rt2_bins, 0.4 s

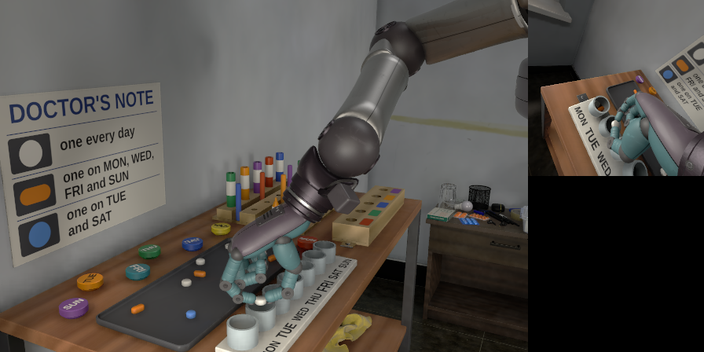R 475 159 37, 0 0 -100, 95 32 0, 4, tips 17 33 106, 18 59 108, 7 45 65, -10 43 57, -22 41 52. Base. Camera 320 747 362, 24 -94 -24, -97 -25 0

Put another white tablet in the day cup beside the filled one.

0 131 128 131 128 128 130 223 128 121 131 128 136 130 128 128 130 128 128 128 128 128 129 128 128 128
